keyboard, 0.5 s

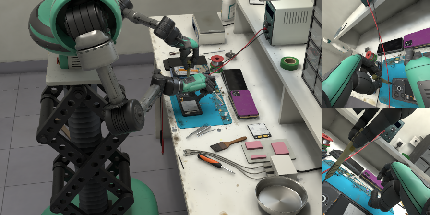R 163 1072 1591, 59 79 19, 75 -62 25, 16, tips 17 25 106, 17 68 107, 6 44 74, -10 41 66, -21 39 60. L 91 996 1671, -1 100 9, -77 5 -63, 6, tips 16 -36 124, 24 -56 125, 7 -58 125, -10 -42 61, -21 -40 55. Base. Camera 1888, -1 58 81, 100 1 0

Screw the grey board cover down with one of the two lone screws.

L> a3 s1 k2 l1 x6
